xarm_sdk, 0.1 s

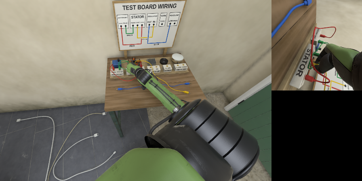R 580 -419 70, 54 -73 -41, 81 59 2, 0, tips 13 39 124, 16 59 126, 7 45 62, -10 43 56. Base. Camera 106 -45 613, 46 -37 -81, -63 -78 0
arm.set_servo_cartesian([580.5, -419.1, 70.1, 176.9, 65.8, 123.1])
arm.set_gripper_position(0)
arm.move_thumb(13.3, 38.5, 124.0)
arm.move_index(15.6, 58.8, 125.7)
arm.move_middle(6.8, 44.9, 62.4)
arm.move_ring(-9.8, 43.3, 56.0)
base.move(0.0, 0.0, 0.0)

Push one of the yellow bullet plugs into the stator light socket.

arm.set_servo_cartesian([577.1, -422.3, 56.9, 177.4, 65.6, 123.5])
arm.move_thumb(18.5, 67.6, 110.2)
arm.move_index(22.2, 27.7, 109.9)
arm.move_middle(6.6, 45.0, 63.1)
arm.move_ring(-9.8, 43.3, 55.9)
